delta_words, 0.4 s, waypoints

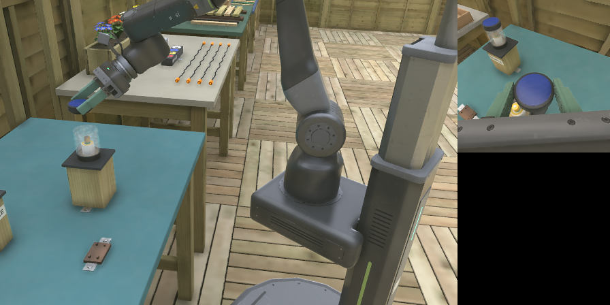R -346 377 913, -73 54 -42, -50 0 87, 56. Base. Camera 628, 2 48 88, 100 -4 0

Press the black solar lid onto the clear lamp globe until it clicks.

R right 18 down 21 near 37 ccw 2 close 8 B500500500
